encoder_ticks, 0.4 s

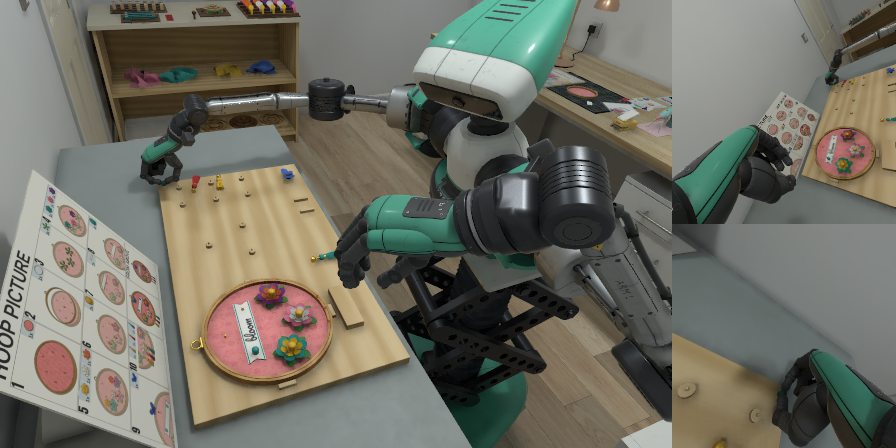R joints 98 38 -81 49 75 -54 13, 762 -331 838, 1 0 -100, 100 0 1, 1, tips 18 34 106, 19 56 108, 7 44 69, -10 40 61, -21 40 56. L joints 87 89 -25 99 118 -88 -15, 440 382 1157, 20 -16 -97, -77 59 -26, 12, tips 15 -33 125, 21 -60 125, 4 -60 126, -12 -61 122, -28 -63 109. Torso joints 150. Base. Camera 583 724 1504, -21 -76 -61, -97 22 6
3166,2481,1126,2606,2904,1436,2198,1,18,34,106,19,56,108,7,44,69,-10,40,61,-21,40,56,3039,3055,1763,3174,3386,1051,1872,12,15,-33,125,21,-60,125,4,-60,126,-12,-61,122,-28,-63,109,150,0,0,2048

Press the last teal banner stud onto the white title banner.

3186,2490,1130,2634,2896,1407,2216,0,18,39,103,20,49,105,7,44,66,-10,40,58,-21,40,53,3039,3056,1763,3174,3387,1051,1872,12,15,-33,125,21,-60,126,4,-60,126,-12,-61,122,-27,-63,109,150,0,0,2048
